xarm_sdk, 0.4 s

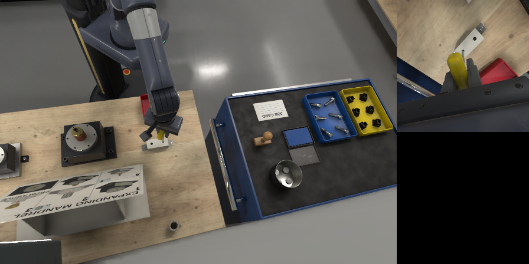R 452 -314 129, 0 -1 -100, -97 -24 0, 17. Base. Camera 631 -583 936, -9 39 -92, 84 52 14
arm.set_servo_cartesian([452.2, -314.2, 128.8, 179.8, -0.4, -76.1])
arm.set_gripper_position(133)
base.move(0.0, 0.0, 0.0)

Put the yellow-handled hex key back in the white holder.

arm.set_servo_cartesian([451.8, -313.8, 122.5, 179.8, -0.4, -76.2])
arm.set_gripper_position(3)
base.move(-0.1, -0.1, 0.0)
